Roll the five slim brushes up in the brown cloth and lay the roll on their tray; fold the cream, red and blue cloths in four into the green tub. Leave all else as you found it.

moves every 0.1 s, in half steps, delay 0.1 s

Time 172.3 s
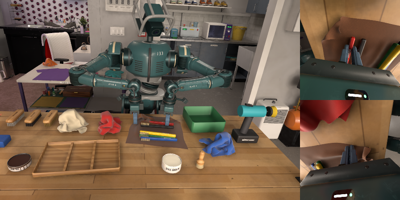C526 R487653494505600500497500600003e409593504 L530651492500600499490499401012e601589513

L510500498
L512498497
L512498497
L510498498
L511498500
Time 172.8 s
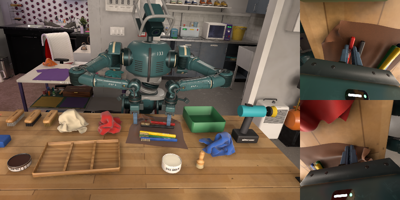C526 R487653494505600500497500600003e409593504 L532651491501600499490499401012e603588515

L513498499
L512498497
L512498497
R498506501 L513498499
L513498499
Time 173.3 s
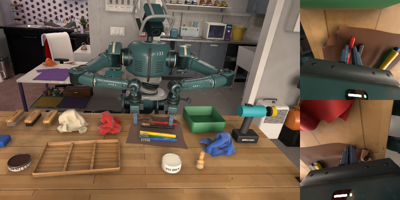C526 R487653494505600500497500600003e409593504 L534651491501600499490499401012e605588516

L510498498
L510498498
L513498499
L513498499
L513498499
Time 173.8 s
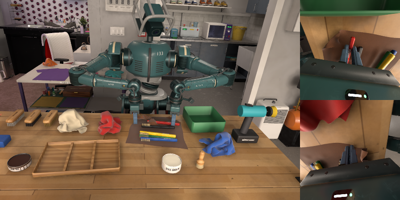C526 R487653494505600500497500600003e409593504 L538650491500600499490499401012e608588518

L512498497
L512500497
L511500500
L511498500
L513498499
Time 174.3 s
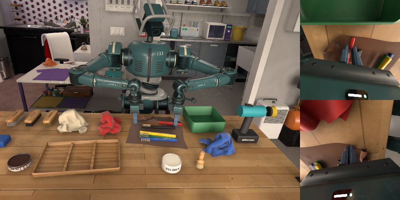C526 R487653494505600500497500600003e409593504 L541650491500600499490499401012e610587520

L514498498
L514498498
L512498497
L508500499
L506500499
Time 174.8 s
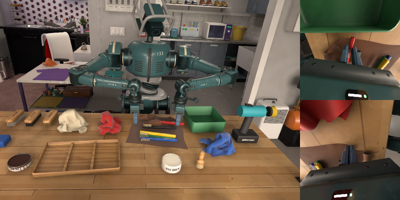C526 R487653494506600500497500600002e409593504 L544649490500600499490499401012e612587522

hold
hold
hold
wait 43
R496508502
R496510502
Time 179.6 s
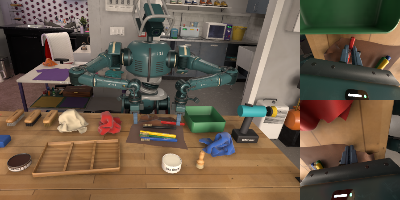C526 R487653494506600500496501600003e409593504 L544649490500600499490499401012e612587522

R496512500
hold
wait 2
L504498498
L504494498
L505490498
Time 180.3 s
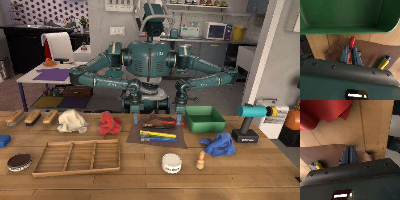C526 R487653494506600500496501600002e409593504 L544649490500600499490499401012e612587522

L505490498
L506490499
L504490498
R496512502 L502490499
L502490499
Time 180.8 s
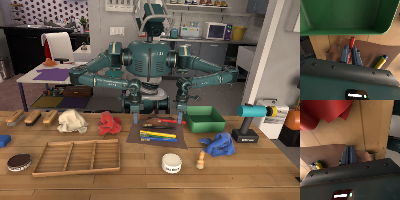C526 R487653494505600499497501600002e409593504 L546646490500600499490499401012e613586523

L501490497
L501490497
L502490499
L504490498
L504490498
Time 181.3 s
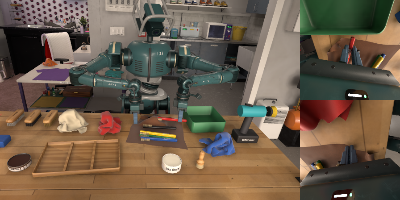C526 R487653494505600499497501600002e409593504 L546643490500600499490499401012e613585523

L502490499
L502490499
L502490499
L502490499
L502490499
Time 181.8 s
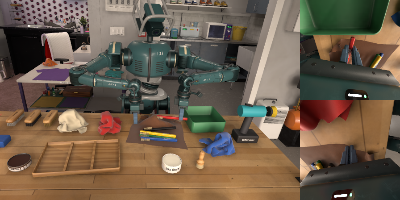C526 R487653494505600499496501600002e409593504 L547641490500600499490499401012e614584524

L504490498e503488503
L504490498
L501492497
hold
hold
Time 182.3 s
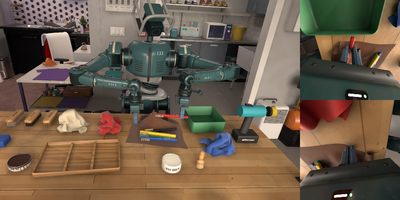C526 R487653494505600499496501600002e409593504 L548638490501600499490499401012e614581524

hold
hold
L500500500
L500496500
L500490500
L500488500
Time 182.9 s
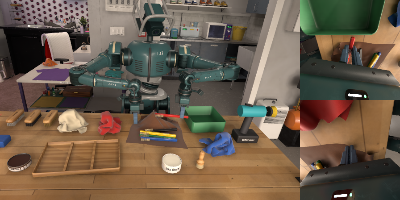C526 R487653494505600499496501600002e409593504 L548637490500600499490499401012e614581524

L502488499
L502488499
L502490499
L504492498
L505494498
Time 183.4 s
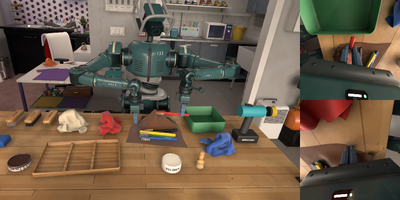C526 R487653494505600499496501600002e409593504 L548634490500600499490499401012e615580525

L507494497
L508494499
L508494499
L508496499
L508496499
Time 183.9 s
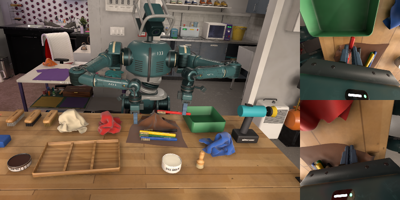C526 R487653494505600499496501600002e409593504 L550633490500600499490499401012e616579526

L508496499
L508494499
L505494498
L504498498
hold
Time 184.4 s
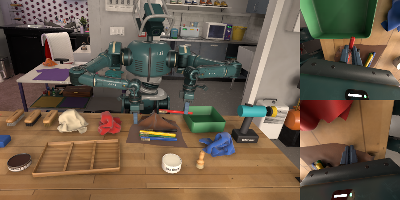C526 R487653494505600499496501600002e409593504 L552631490500600499490499401012e617579528

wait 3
L499500498
hold
hold
R496506502503500501506 L488500488501500502500
R495496502503500501509 L480500478502500504500
R496486500 L472502471502498504500
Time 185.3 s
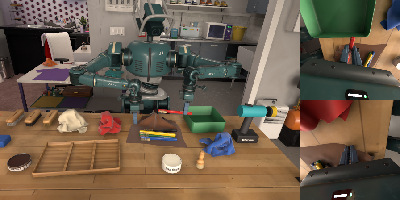C526 R487653494505600500496500600010e409593504 L551631488499600500490500401012e617579527

R498476501502500499504 L468500466500498504500
R498472501 L465500465500498504500
R498472501500500500505 L465500465501498506500
R498472501 L466500467501498506500
R497472503500500500505 L467500471499498507500
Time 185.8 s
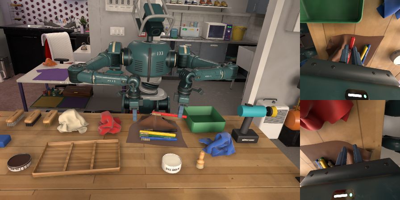C526 R486646494505600501497499600020e408590504 L542631479495600501492501400012e609580519

R494474507 L470504476498498505500
R493476510500500500505e495494502 L473510479500498504500e480500485
R490476513e491484504 L474518481500498504500
R490476517502500499505 L474522481501498506500
R488476518 L476528484
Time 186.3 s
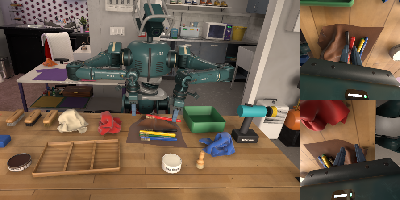C526 R484639497505600501497500600035e407586505 L534634472490600501493500400012e603581514

R488480518500500500505 L478532485500498504500
R491486515 L483530490
R495492509 L488530492499500503500
R497496503 L491530495
L497532497
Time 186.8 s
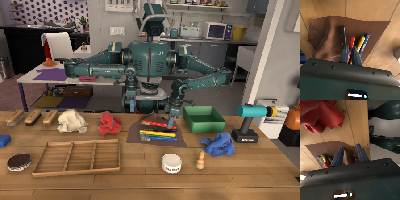C526 R481635500505600501497499600040e404584506 L529642469487599501494500400012e599585512

L499530498
L498524501
L498514501
L500504500
hold
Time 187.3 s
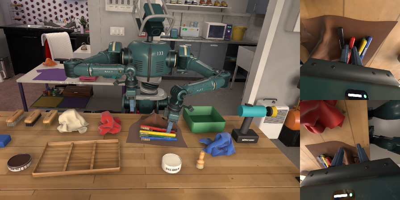C526 R481635500505600501497499600040e403584507 L529648469487599501494500400012e598589511

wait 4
L501498502
hold
hold
hold
L499502498
L500504500
L500508500
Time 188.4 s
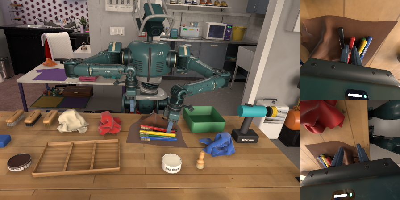C526 R481635500505600501497499600040e404584507 L529648469487599501494500400012e598589511

L500510500
L500500500
hold
hold
hold
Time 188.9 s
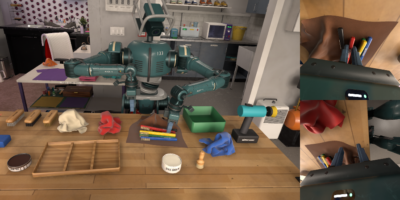C526 R481635500505600501497499600040e404584507 L529649469487599501494500400012e598589511

hold
hold
L500500500500500500510
L500500500500498500504
hold
hold
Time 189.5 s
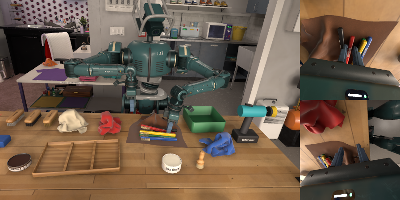C526 R481635500505600501497499600040e404584507 L529649469487599500495500400019e598589511

L500500500500500500504
hold
hold
L501494502502500499500
L503486501501500497500
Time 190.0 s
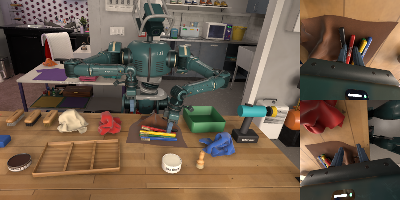C526 R481635500505600501497499600040e404584507 L529649469487599500495500400020e598589511

L503476501499498494500
L503468503499496494503
L504466505499496494500
L507470506499496494503
L509474511500496496500
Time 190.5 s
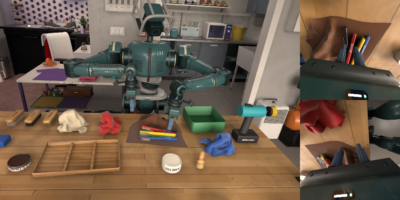C526 R481635500505600501497499600040e404584507 L530642470491600500497500400023e598585511

L513478519501496497503
L519482529501496497500
L525484537501496497504
L530484544
L532484549499498498504
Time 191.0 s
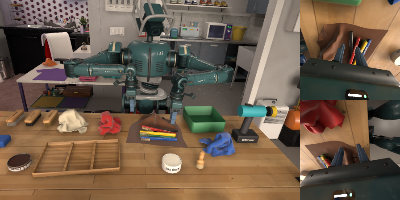C526 R481635500505600501497499600040e404584507 L534636476495600500501500400033e602582514

L531486550501498497500e536488528
L529488546501498497503e533484529
L524492540501498497500e526492524
L518494531
L511494519500498500500
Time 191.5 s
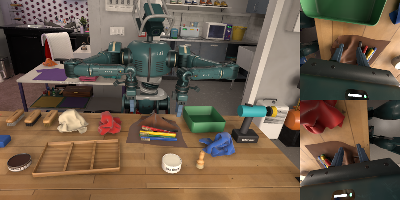C526 R481635500505600501497499600040e403584507 L542633489496600500503500400040e612580522

hold
hold
hold
R505502502501504502500 L494508501502510499491
R512502503499510503500 L485516505501518497482
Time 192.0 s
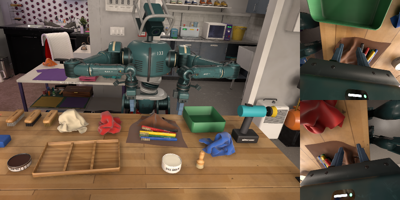C526 R481635500505600501497499600040e403584507 L543632491496600500504500400040e614580523

R517502504500514504500 L477522508499524498500
R518504505500516504503 L474526511499530498485
R520504506500518504500 L474528511498530496500
R520504506500520504500 L476528510500528496493
R520506506499520503500 L480528509501522497500
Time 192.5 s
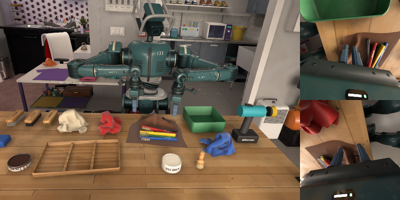C526 R486636502502600500510499600043e410584503 L538638493499600500481500402013e609582519

R520508506499520503500 L485530506500514500500
R518508505500524500500 L493530503500508500500
R518510505500530500500 L497532503
R518514505500532500500 L499532503
R515518504500532500500 L499532503
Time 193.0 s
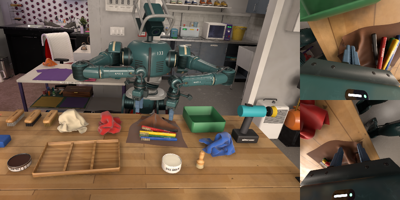C526 R491638503500600500532500595043e416585501 L534646495501600501469501405002e606586517

R512518503500526500500 L501526502e500504500
R511516504500518500500 L499518503
R508514503499510498500 L500508504
R504512500 L502502510
R503512501500500500500 L506498515
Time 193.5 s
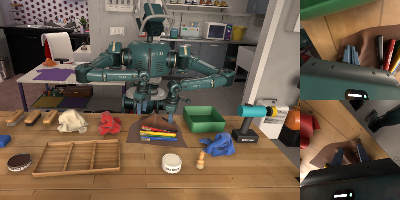C526 R494642504500600500552500586043e419588500 L534652496501600501469501405002e606588517

R503512501 L506500519
R503512501 L507500521
R502510499 L508500523
R502510499 L510500522
R501510502 L510500524
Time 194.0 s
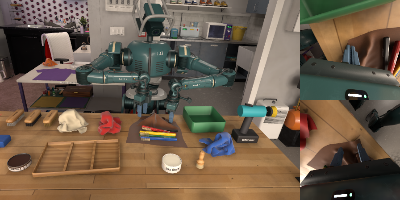C526 R495645504500600500552500586043e420590500 L536652501500600501469501405002e608588519

R501510502 L509500525
R500510500 L509500525
R499510498 L511500526
R499510498 L510500528
R500510500 L509500526
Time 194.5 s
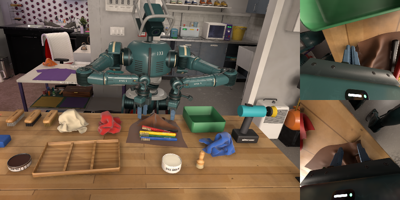C526 R495648504500600500552500586043e420591500 L539652508500600501469501405002e612589522

R500508500 L510498524
R500506500 L510498518
R500506500 L509498511500498500510
R500506500 L506494504500494500500
R500506500 L504486500500488500519
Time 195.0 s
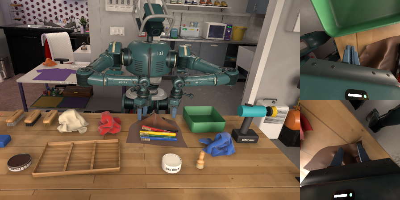C526 R495650504500600500552500586043e420592500 L541652513500600501469501405003e615589525

L504474498500482500500
R500502500 L505468496500474500510
R500502500 L505464496500470500500
R500504500 L503464497500470500509
L501470497500476500500
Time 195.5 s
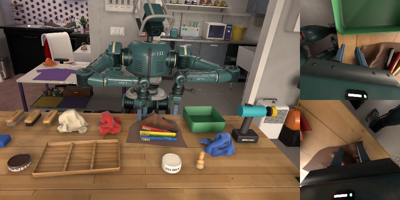C526 R495651504500600500552500586043e420593500 L543645513500600500489500401031e616586527

L501476497500482500500
L502486499500488500500
hold
hold
hold
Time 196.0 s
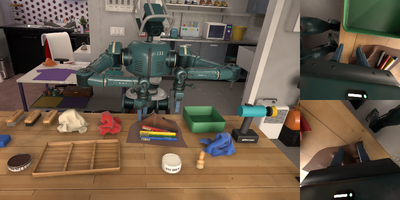C526 R495652504500600500552500586043e420593500 L543639512500600500504500400040e617584527

hold
hold
hold
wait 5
L498500496500492500500
L496500495500484500500
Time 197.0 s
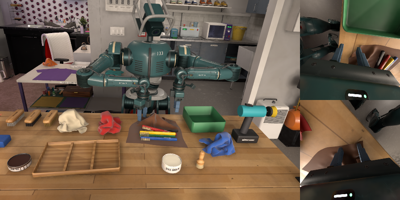C526 R495652504500600500552500586043e420593500 L543639512500600500504500400040e617584527

L496500495502480499500
L493502494502476499497e492496491
L492502492500472500500e494492492
Re502494499 L494500492497470499500e494496492
L493500494500468500500
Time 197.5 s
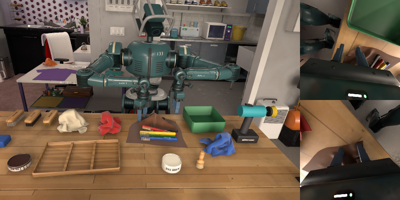C526 R495652504500600500552500586043e420593500 L541640510500600501527500404037e615583525

R500500500 L492502492500468500500
L492502491500466500500
L491500489500464500497
L490502491500464500500
L490502491500464500500
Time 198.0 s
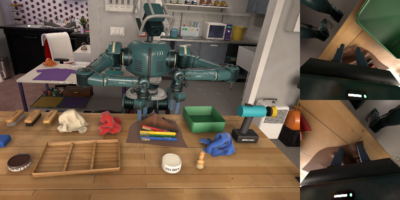C526 R495652504500600500552500586043e420592500 L539640508500600501556501417034e613584523

L490502491500464500500
L490502491500464500500
L490502491500466500500
L487504490500466500500
L484506489500466500500
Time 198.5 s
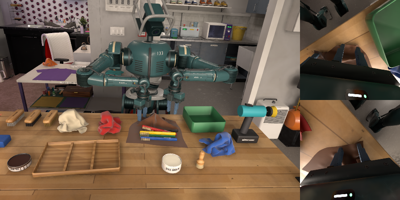C526 R495652504500600500552500586043e420592500 L536640506500600501581501441034e610585520

L483510490500464500500e483500486
L480516489500464500500
L478520490500466500500
L482522493500472500500
L487524495500480500500
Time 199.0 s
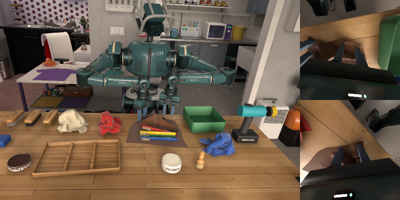C526 R495652504500600500552500586043e420592500 L531645503500600501596500471034e605586516

L494524496500490500500
L499524498
L500524500
L498520501
L498510501
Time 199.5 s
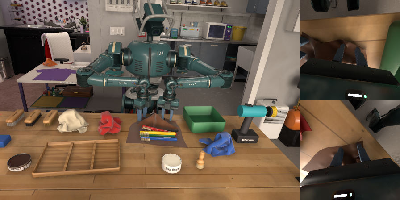C526 R495652504500600500552500586043e420592500 L530651502500600501597500477034e604590515

L500504500
hold
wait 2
R500502500
R500504500
R500508500
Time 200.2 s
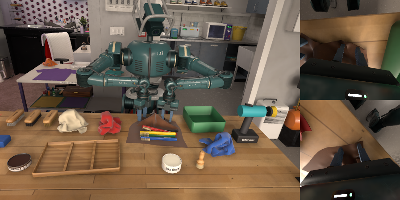C526 R495652504500600500552500586043e420592500 L530652502500600501597500477034e603591515

R500508500
R500508500
R500508500
hold
hold
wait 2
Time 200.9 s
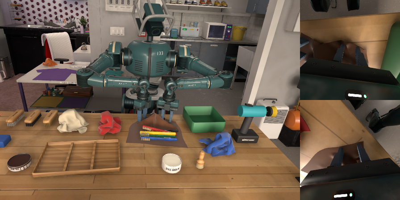C526 R495653504500600500551500586043e420593500 L530652502500600501597500477034e603591515

R500508500500500500497
hold
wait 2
R500508500499500503496
hold
R498506501500502500500
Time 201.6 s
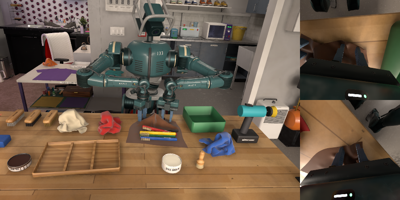C526 R495653505500600500551500586037e420593500 L530652502500600501597500477034e603591515

hold
R497508499500500500496
hold
hold
hold
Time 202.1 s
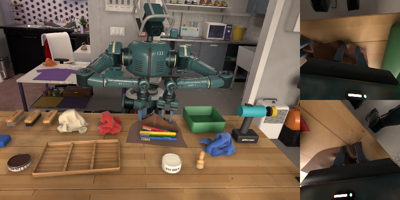C526 R495653505501600500551499586033e420593500 L530652502500600501597500477034e603591515

R500508500499500503497
hold
R497508499500500500500
hold
hold
